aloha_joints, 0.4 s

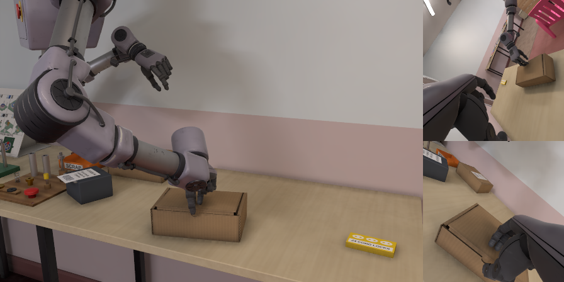R joints -38 42 103 -97 39 106, 239 -275 96, 4 6 -100, 60 80 8, 32, tips 15 24 124, 23 71 125, 5 72 125, -11 40 63, -27 38 57. L joints -10 34 134 -110 69 115, 332 127 335, 45 -18 -88, -5 97 -23, 41, tips 15 -8 118, 24 -84 120, 5 -44 74, -11 -40 66, -27 -38 59. Torso joints 587. Base. Camera -183 -1146 533, 46 85 -27, 88 -48 -1
[-0.172, 0.598, 2.335, -1.926, 1.208, 2.001, 0.42, 0.015, -0.008, 0.118, 0.024, -0.084, 0.120, 0.005, -0.044, 0.074, -0.011, -0.040, 0.066, -0.027, -0.038, 0.059, -0.665, 0.729, 1.797, -1.701, 0.685, 1.845, 0.34, 0.015, 0.024, 0.124, 0.023, 0.071, 0.125, 0.005, 0.072, 0.125, -0.011, 0.040, 0.063, -0.027, 0.038, 0.057, 0.587, 0.000, 0.000, 0.000]

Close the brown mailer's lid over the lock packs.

[-0.172, 0.598, 2.335, -1.925, 1.208, 2.000, 0.42, 0.015, -0.008, 0.118, 0.024, -0.084, 0.120, 0.005, -0.044, 0.074, -0.011, -0.040, 0.066, -0.027, -0.038, 0.059, -0.623, 0.714, 1.804, -1.852, 0.748, 1.974, 0.33, 0.015, 0.024, 0.124, 0.023, 0.071, 0.125, 0.005, 0.071, 0.125, -0.012, 0.040, 0.063, -0.027, 0.038, 0.056, 0.587, 0.000, 0.000, 0.000]
